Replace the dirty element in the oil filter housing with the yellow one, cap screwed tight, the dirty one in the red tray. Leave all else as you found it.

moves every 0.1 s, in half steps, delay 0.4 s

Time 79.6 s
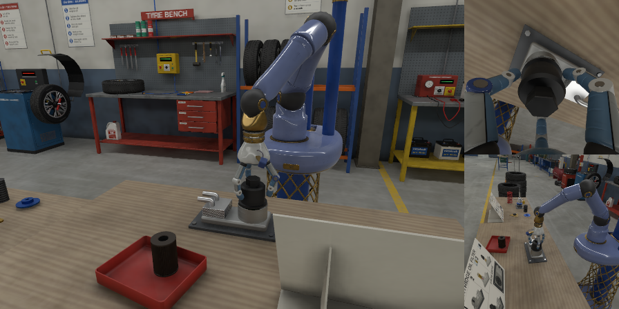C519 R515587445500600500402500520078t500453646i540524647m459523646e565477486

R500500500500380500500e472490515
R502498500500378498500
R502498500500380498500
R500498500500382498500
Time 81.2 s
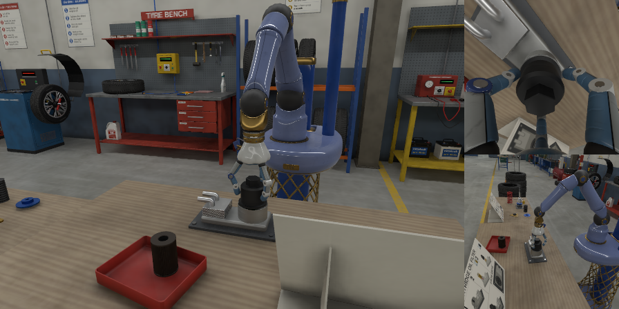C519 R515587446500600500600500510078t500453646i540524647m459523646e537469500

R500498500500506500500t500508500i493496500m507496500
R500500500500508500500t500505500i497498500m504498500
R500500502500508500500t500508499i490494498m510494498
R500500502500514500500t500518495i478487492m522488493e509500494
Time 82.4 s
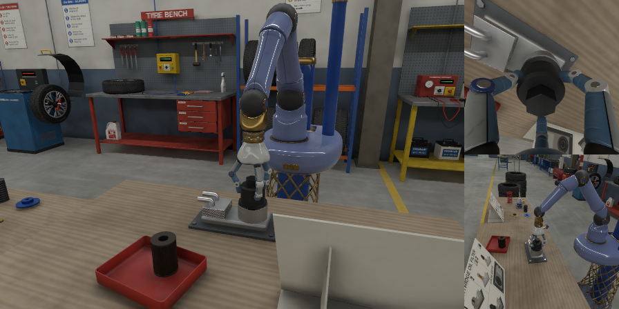C519 R514587445500600500592500461062t500459646i533520646m467519645e539469498

R502498502502612500500e537508481
R502498502502610500500
R502498502502610502500
R502498502502610502500
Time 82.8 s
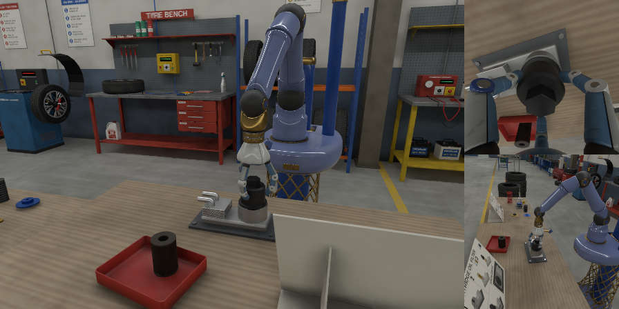C519 R514587445500600499536499407062t500460646i533520646m467519645e545469496

R502498502500612500500i467478483m534479483
R502498502500610500500
R502498500502608500500
R504498499502610500500e537518481
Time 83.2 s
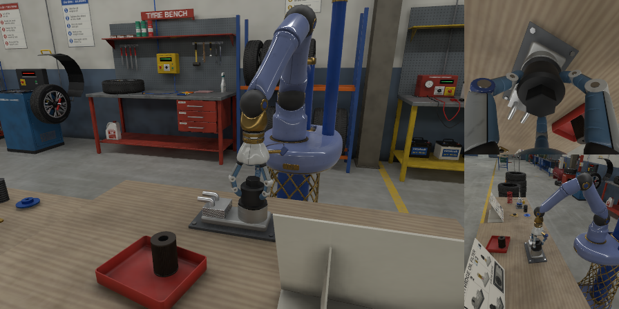C519 R514587445499600500458500409062t500460646i533520646m467520645e552471492

R504498499500610500500
R504498499500610500500
R502496498500608500500
R502496498500592500500
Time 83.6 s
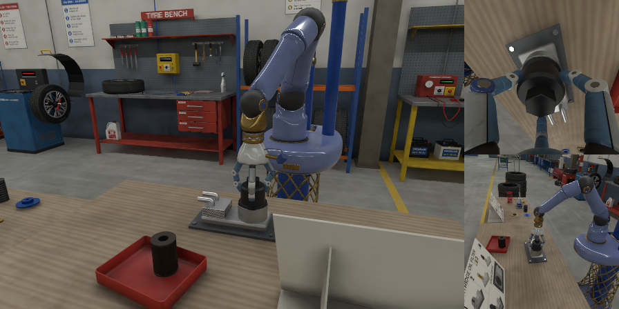C519 R514588446500600501403500477062t500460646i533520646m467520646e560475488

R502496498500574500500
R502496498500554500500e521514492
R502496498500538500500m533478482
R501496496500530500500
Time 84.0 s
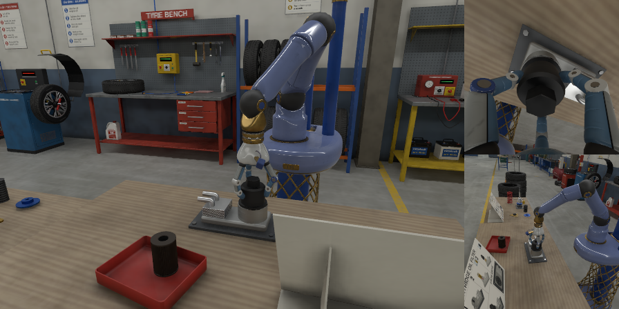C519 R514588446500600500410500543062t500460646i533520646m467520646e565477486

R501496496500528500500
R501496496498528500500
R501496496498528500500
R501496496500528500500
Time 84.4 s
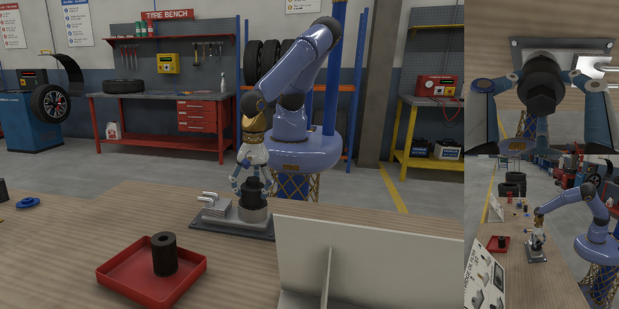C519 R514588446500600501432500573062t500460646i533520646m467520646e569480484

R501496496500530500500m532476483
R499496496498530500500
R499496496498530500500
R499496496500530500500
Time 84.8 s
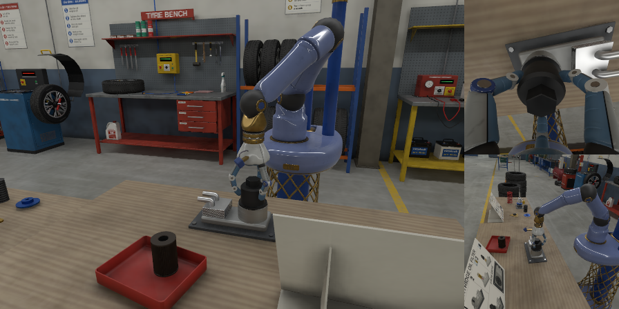C519 R515588446500600500448500585062t500460646i534519646m468521645e571481483

R499496496500530500500i465480483m531474483
R497496494498532500500i462482482m529473483
R497496494498532500500i460484482m526471483
R497496494498526500500i459487482m525468483
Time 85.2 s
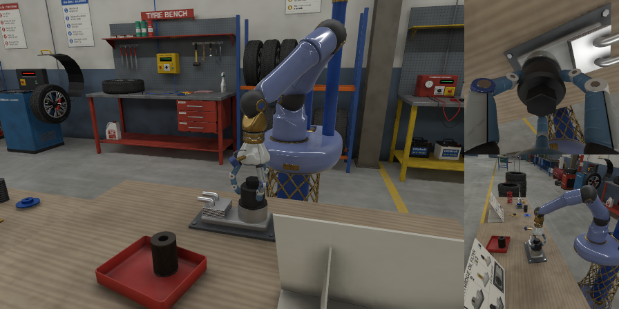C519 R515588446500600501466499594062t500460646i535518646m468521646e572483483

R495496497500520500500i457489482m524466482
R500500500500498500500i457491482m523464482
Ri456493483m523463482
hold
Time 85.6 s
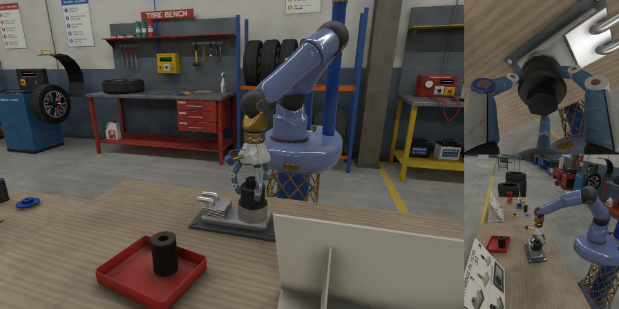C519 R515588446500600500484500599063t500461646i539514646m473526645e574484482

Ri457493482m524464481
hold
Rt500523492i463493486m520469486
Rt500509498i486496497m510490497
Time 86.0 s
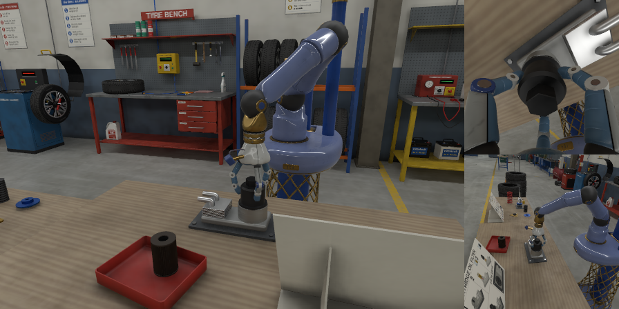C519 R515588446500600500482500598062t500461646i538515646m471524645e574483482

R500498500t500499500i501500500m500500501
Rt500499500i501501500m499500500
R500498500t500498500i500501500m498499500
R500498500t500498500i500501500m498499500
R500496500t500495500i502504500m494501500
R500480500t500490500i507509500m486504500
R500460500498500500500t500485500i512514500m482504500
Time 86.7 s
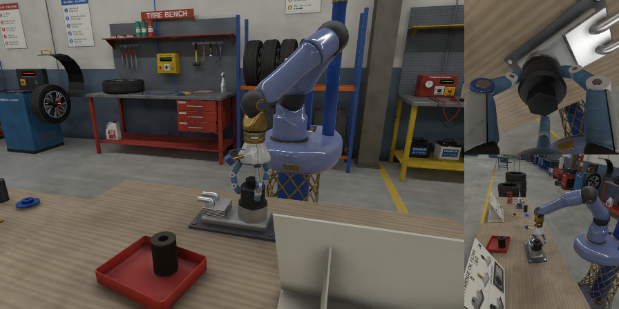C519 R515588446500600500483500599067t500459646i541515646m471527646e574484482

R500432502487488506500t500482501i513513501m481505501
R500406502474476515500t500483500i514511500m483506500
R503388504463466523500t500484500i512508500m485507500
R503384506458460529500
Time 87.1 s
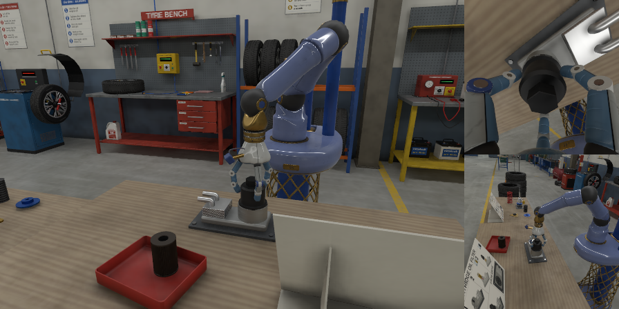C519 R515586446500600500484500599076t500453646i543519646m464527646e574483483

R501388506459462533500e492414652
R501398506463466533500e480436645
R502422502474474525500e477458614
R502450500483484517500
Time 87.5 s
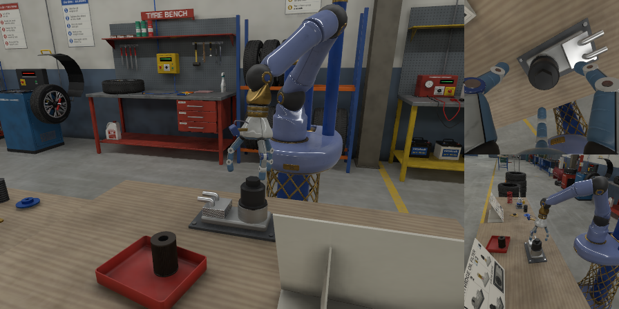C519 R515568446492598483469514594120t500432646i560534647m442534647e577468499

R500476498492492510500t500501500
hold
R498498500
hold
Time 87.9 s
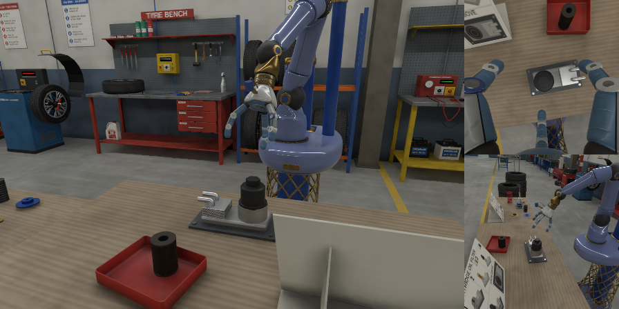C519 R515547446480586453442528577130t500426646i563536647m437537647e572453531

R500498500
hold
hold
hold
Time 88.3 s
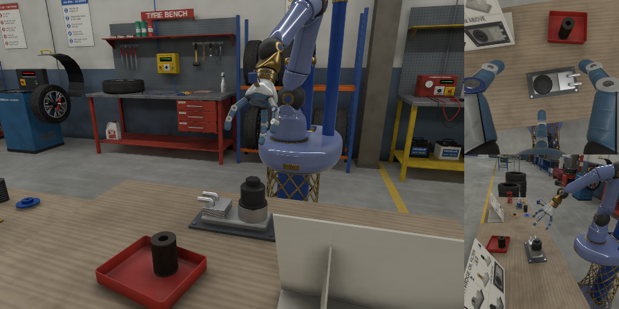C519 R515546446479585451439528574130t500427646i563536647m437537647e572452533

hold
hold
hold
hold
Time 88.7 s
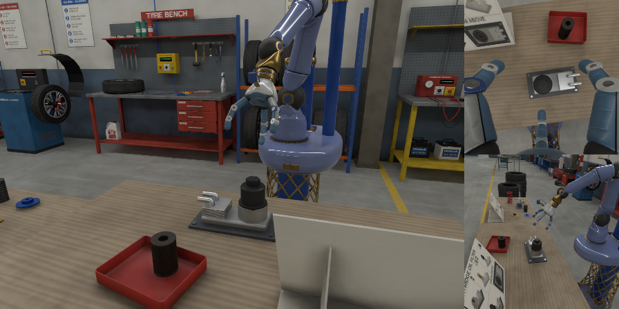C519 R515545446479585451440528575130t500427646i563536647m437537647e572452533

hold
hold
hold
hold
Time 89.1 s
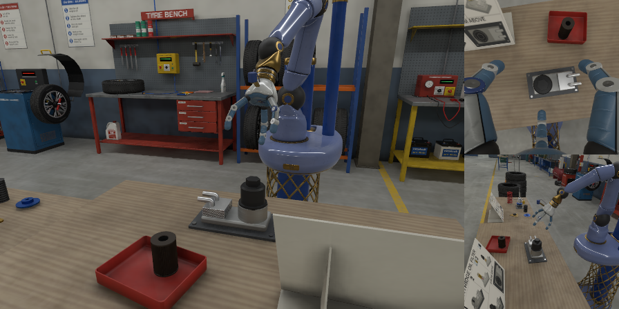C519 R515545446479585451440528575130t500427646i563536647m437537647e572452533

hold
hold
hold
hold
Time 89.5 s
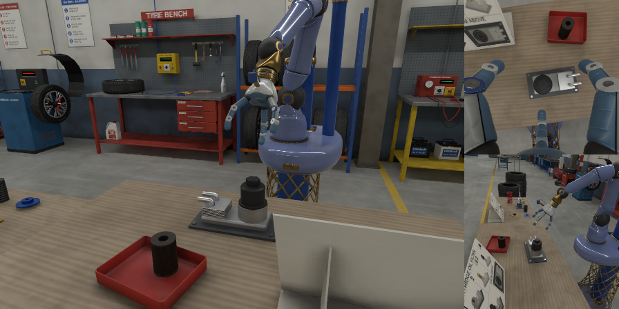C519 R515545446479585451440528575130t500427646i563536647m437537647e572452533

done
